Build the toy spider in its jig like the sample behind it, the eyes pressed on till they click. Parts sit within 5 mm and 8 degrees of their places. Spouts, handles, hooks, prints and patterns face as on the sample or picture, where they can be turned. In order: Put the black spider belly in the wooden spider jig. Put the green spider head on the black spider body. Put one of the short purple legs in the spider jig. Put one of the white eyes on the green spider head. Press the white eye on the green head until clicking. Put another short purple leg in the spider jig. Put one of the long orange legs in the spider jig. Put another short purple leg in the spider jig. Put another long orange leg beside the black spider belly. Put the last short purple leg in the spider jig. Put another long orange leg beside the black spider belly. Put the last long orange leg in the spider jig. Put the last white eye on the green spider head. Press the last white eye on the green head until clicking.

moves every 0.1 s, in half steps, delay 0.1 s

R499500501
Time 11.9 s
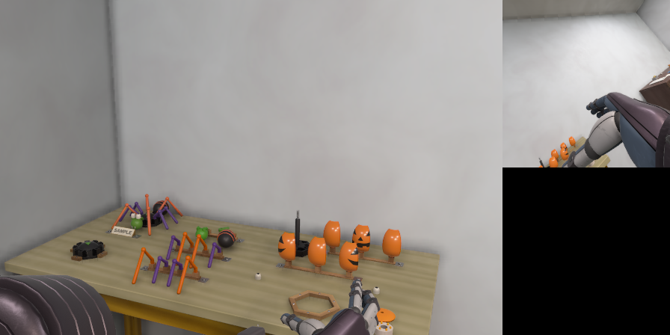C514 R525581393489509599592464514081t513490603i518589604m503590605r489590602l476588586e486618292

R499496501
R499486501e500486500
R497470500e499470499
R496456502e501458499
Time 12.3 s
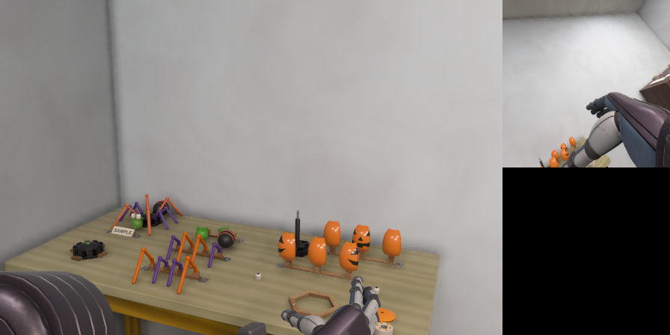C514 R525579393489509599592464514081t513490603i518589604m503590605r489590602l476588586e486617292

R496448502e507454501
R499448501e506456502
R499454501e501456501
R499454501e501456501
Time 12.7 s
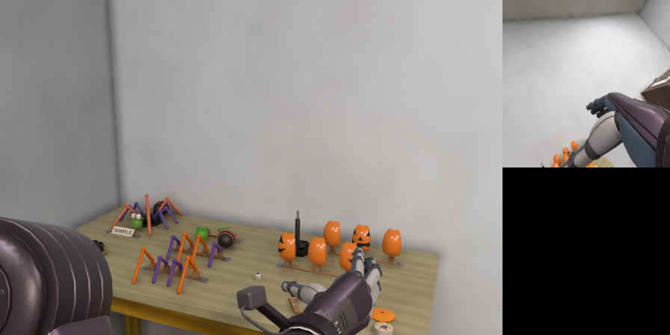C514 R525569393489509599592465514081t513490603i518589604m503590605r489590602l476588586e487608293

R497456503e501456499
R499458501e501456499
R497460500e499456499
R497458500e499456499
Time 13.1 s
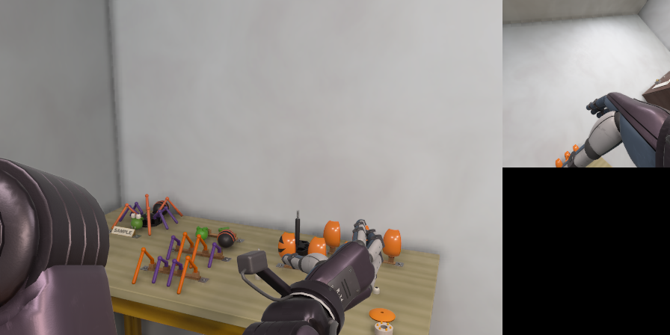C514 R525560393489509599592464514081t513490603i518589604m503590605r489590602l476588586e487599293

R497456503e500456500
R497456503e501456501
R499460501e499456499
R497472500e494460495
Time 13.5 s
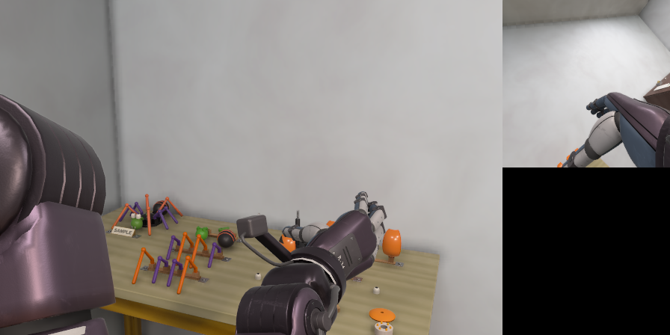C514 R525551393489509599592464514081t513490603i518589604m503590605r489590602l476588586e487590293

Re494476495
hold
hold
hold
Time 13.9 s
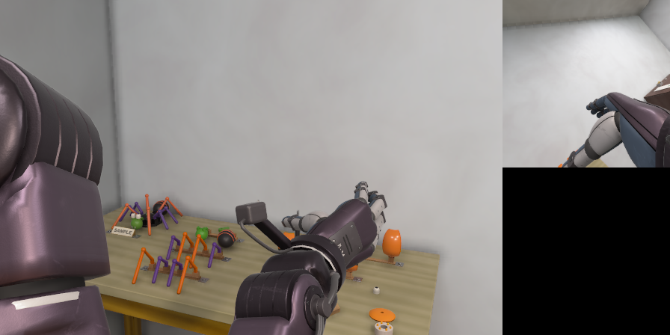C514 R525549393489509599592464514081t513490603i518589604m503590605r489590602l476588586e486585292

hold
R497496503
B503501500
B507502501
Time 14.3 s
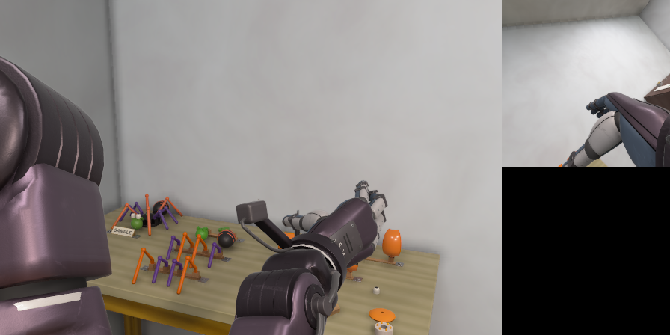C514 R525548393489509599592464514081t513490603i518589604m503590605r489590602l476588586e486585292

B514504502
B520506503
B526508504
B531510505
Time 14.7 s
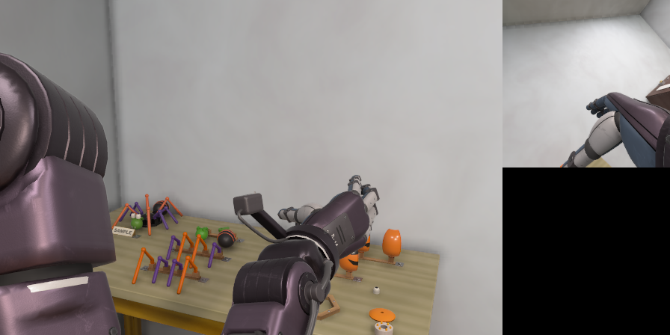C514 R524548400488509599592464514081t513490603i518589604m503590605r489590602l476588586e485585298

B537512506
R499500501 B542513506
B546514507
B551516508
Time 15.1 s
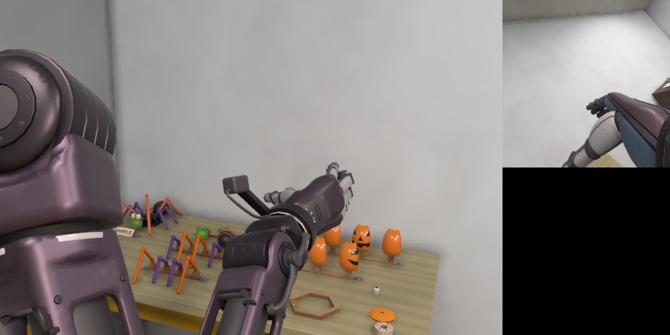C514 R519548419486509599592464516081t513490603i518589604m503590605r489590602l476588586e483585315

B556518509
B560519509
B563520509
B565520509
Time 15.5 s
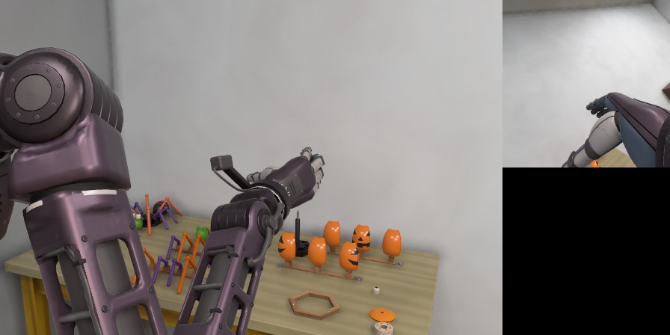C514 R513548446484509598592464518081t513490603i518589604m503590605r489590602l476588586e479585340

B568521510
B570522511
B572523511
B572523511
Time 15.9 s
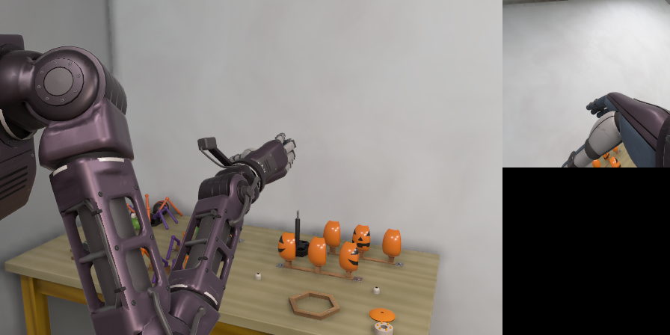C514 R504548478481509598591465521081t513490603i518589604m503590605r489590602l476588586e474585370

B573523511
B573524511
B572523511
B571523511
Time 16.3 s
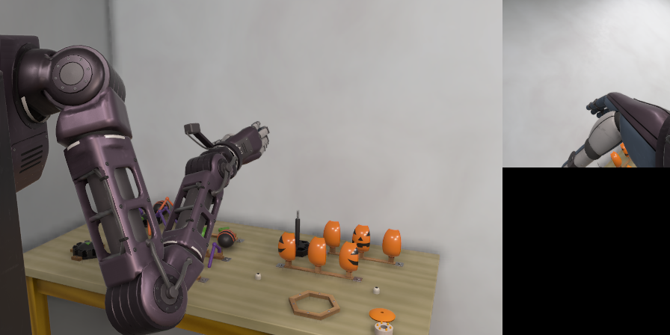C514 R493548512478509597590465524081t513490603i518589604m503590605r489590602l476588586e466585403

B570522511
B567521510
B566520510
B562519509
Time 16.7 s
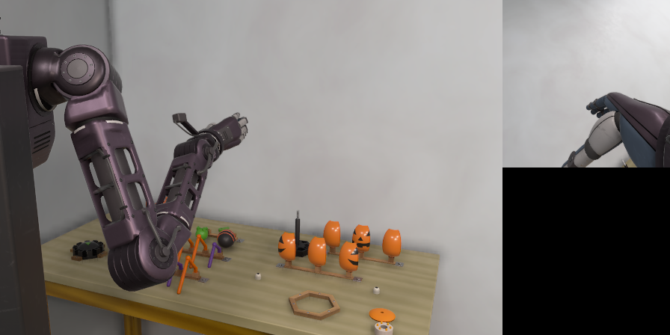C514 R482548545475509596590464527081t513490603i518589604m503590605r489590602l476588586e459585435

B559519509
B555518508
B551516508
B546514507
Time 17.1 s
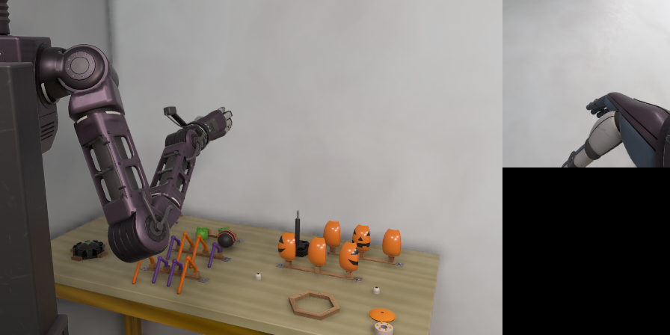C514 R472548571472509596589464529081t513490603i518589604m503590605r489590602l476588586e451585462

B542513506
B536512505
B530510505
B525507504
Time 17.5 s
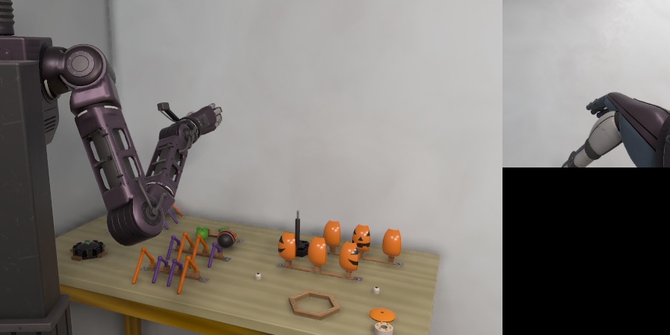C514 R465549590471509595588465531081t513490603i518589604m503590605r489590602l476588586e445585481

B519505503
B513504502
B507503501
hold
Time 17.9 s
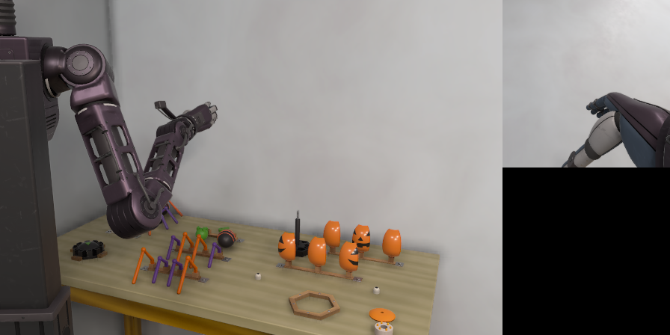C514 R461549598470509595588465531081t513490603i518589604m503590605r489590602l476588586e443585490

hold
hold
hold
hold
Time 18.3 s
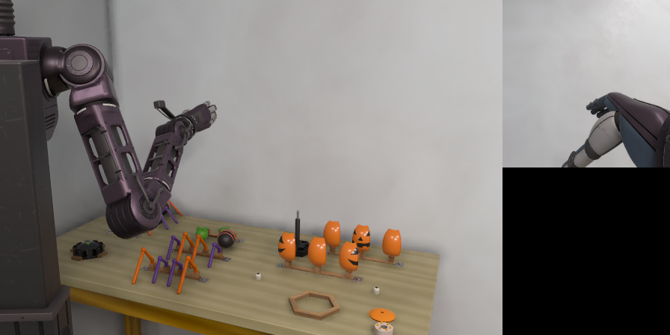C514 R461548597470509595588464531081t513490603i518589604m503590605r489590602l476588586e442585490

hold
hold
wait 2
Rr500499500
Ri501500500m501500500r500483501l501493503
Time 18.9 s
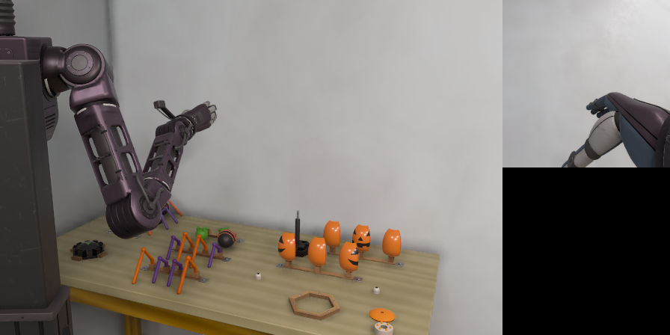C514 R461548597470509595588464531081t513490603i518589604m503590605r489590602l476588586e442585490

Ri502500500r501456489l503469505
Rm502500500r502447464l506449489
Rr502464455l505454465
Rr501487465l505477460
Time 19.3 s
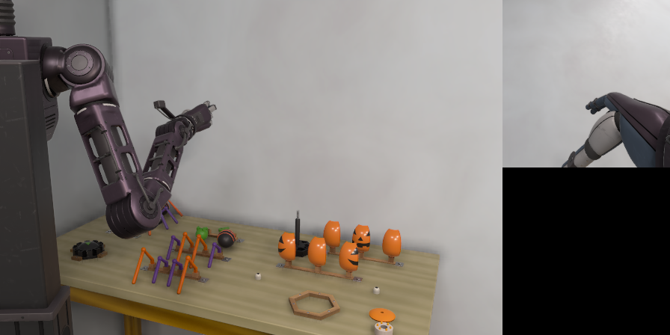C514 R461548597470509595588464531081t513490603i520589604m505590605r491538581l478544585e442585490

Rr501499485l501496475
Rr500500496l499501491
Rr500500498
R495502506500498503500r500500499
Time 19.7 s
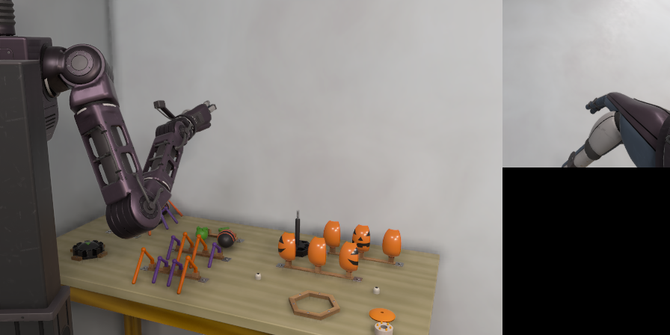C514 R461548597470509595588464531081t513489603i520589604m505590605r492534556l482533551e442585490

R490508515498494511500
R482516527494486522500
R470524540489480533500e535492523
R459534552483474544500e546490533
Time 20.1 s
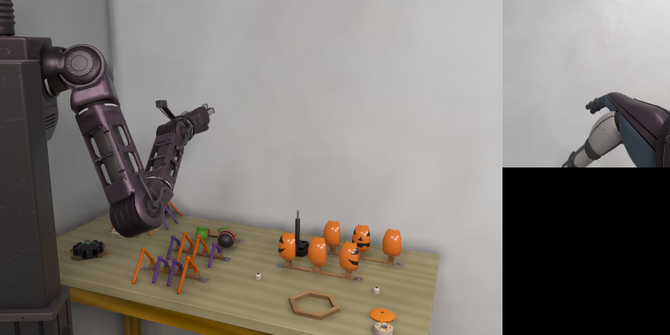C514 R458551601463508593589475538081t513489603i520589604m505590605r492534555l482533550e444585492

R450546560475470555500e552486544
R440558562464468562500e560480550
R433570558452468567500e567472557
R429586547438472568500e575462561
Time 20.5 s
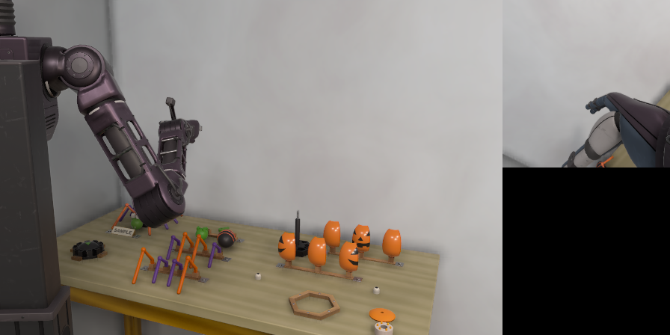C514 R447561612442506581580520556081t513489603i520589604m505590605r492534555l482533550e453583501

R433602531422478567500e581448566
R447614509407490560500e581434569
R471620485393502549500e579422570
R499620459385514534500e577410570
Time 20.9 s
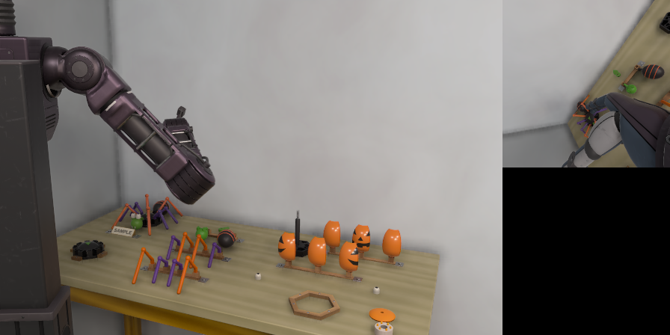C514 R434583617428517567551579534081t513489603i520589604m505590605r492534555l482533550e468574514

R528604444390520515500e566408567
R546580445409518497500e549416562
R549556460434508487500e532430555
R541540480458494484500e517446553
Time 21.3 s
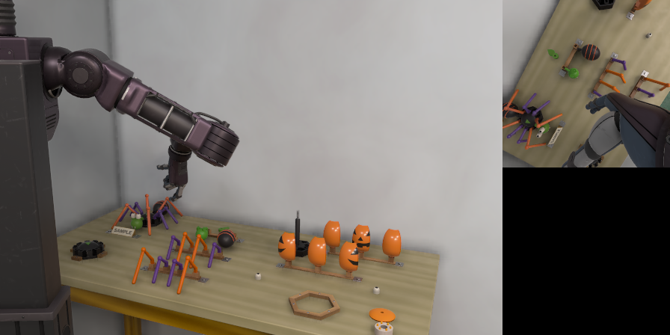C514 R441604606433554551543584468081t513489603i520589604m505590605r492534555l482533550e481557527

R534530501478480483500e509458550
R533524514490472484500e504462546
R538518517496468483500e501464544
R546514517497470482500e501464538
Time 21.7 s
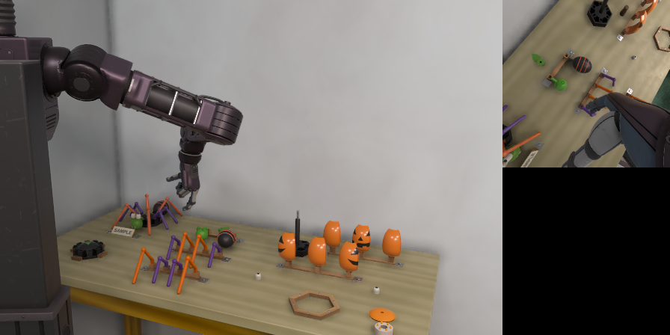C514 R449610606434568533557573463081t513489603i520589604m505590605r492534555l482533550e484547537

R556508515497472479500e501464535
R566502513497476479500e502464528
R570498508497480479500e503464521
R575494505499482480500e504462520
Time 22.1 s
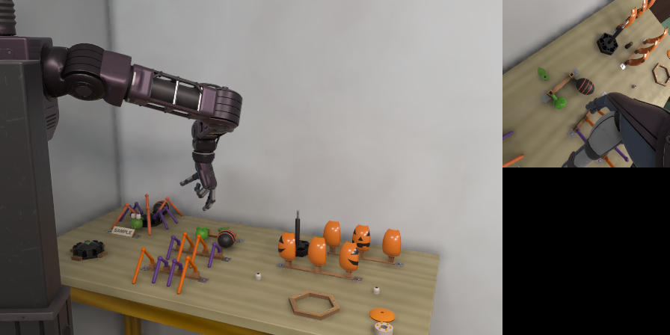C514 R462612609439577519573564474081t513489603i520589604m505590605r492534555l482533550e484539544

R578490502497484482500e504466514
R576486498497486482500e505470507
R571484496497488482500e504472504
R566484494498492485500e503472505
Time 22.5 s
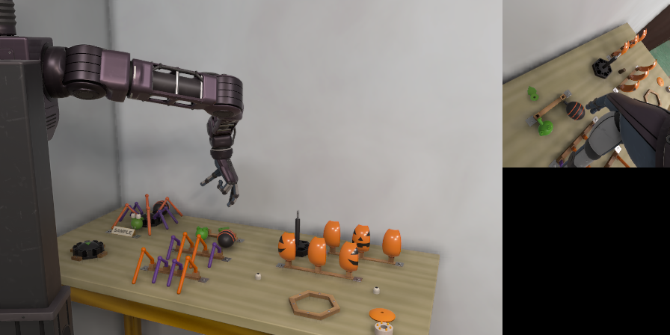C514 R478610610448585511583553482081t513489603i520589604m505590605r492534555l482533550e485532547

R562484493498494487500e503476503
R552484493496494489500e502482504
R541486493498494490500e503486497
R532488494498496493500e501490501
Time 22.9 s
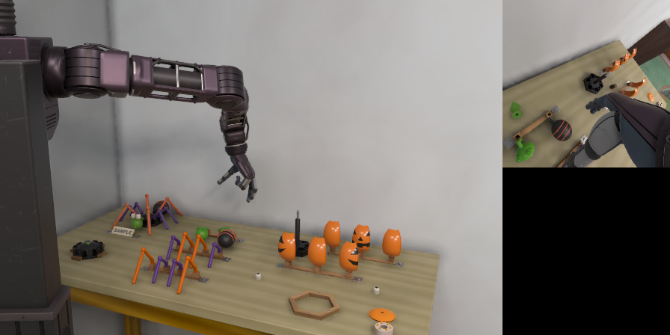C514 R491608608455589507588546485081t513489603i520589604m505590605r492534555l482533550e485527547

R521490494500498494500
R510494498
R501498499
hold
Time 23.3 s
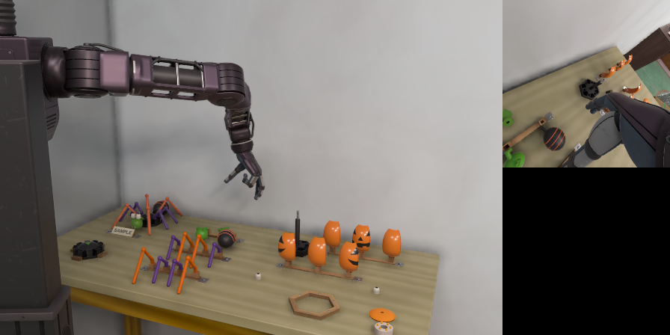C514 R495606608458590506589543487081t513489603i520589604m505590605r492534555l482533550e486525547

hold
hold
hold
R496498496
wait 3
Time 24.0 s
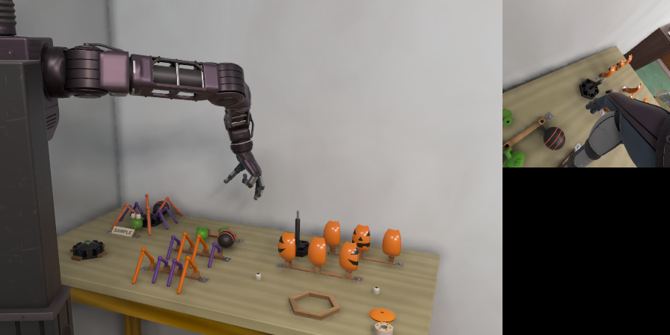C514 R495606607458590506589543487081t513489603i520589604m505590605r492534555l482533550e486525547

R496520499t500505501i500492501m500495500
R490544499
R487570499i500493501m500495500
R484582500t500506500i500497500m500495500
